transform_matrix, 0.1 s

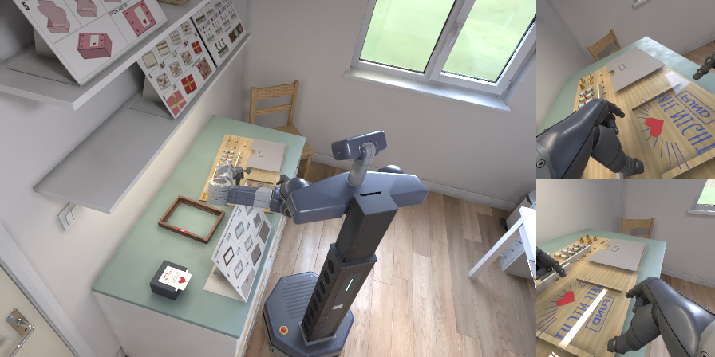R 440 139 45, 24 49 -84, 91 -42 1, 55, tips 15 -2 125, 15 93 127, 6 44 74, -10 40 66, -21 39 59. L 522 320 45, -8 -20 -98, -91 41 0, 57, tips 15 3 124, 15 -96 125, 6 -44 74, -10 -40 66, -21 -39 59. Base. Camera -768 655 1422, 66 -25 -70, -26 -96 9
right matrix: 0.342 0.909 0.238 0.440 0.764 -0.416 0.493 0.139 0.547 0.013 -0.837 0.045; gripper: 0.055; thumb: 0.015 -0.002 0.125; index: 0.015 0.093 0.127; middle: 0.006 0.044 0.074; ring: -0.010 0.040 0.066; little: -0.021 0.039 0.059
left matrix: -0.399 -0.913 -0.082 0.522 -0.892 0.407 -0.195 0.320 0.212 -0.005 -0.977 0.045; gripper: 0.057; thumb: 0.015 0.003 0.124; index: 0.015 -0.096 0.125; middle: 0.006 -0.044 0.074; ring: -0.010 -0.040 0.066; little: -0.021 -0.039 0.059
base: 0.000 0.000 0.000

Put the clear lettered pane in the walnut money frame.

right matrix: 0.342 0.909 0.239 0.440 0.764 -0.417 0.493 0.139 0.548 0.014 -0.837 0.033; gripper: 0.056; thumb: 0.015 -0.003 0.124; index: 0.015 0.097 0.126; little: -0.021 0.039 0.060
left matrix: -0.399 -0.913 -0.081 0.523 -0.892 0.407 -0.195 0.321 0.211 -0.005 -0.977 0.033; thumb: 0.015 0.002 0.124; little: -0.021 -0.039 0.060
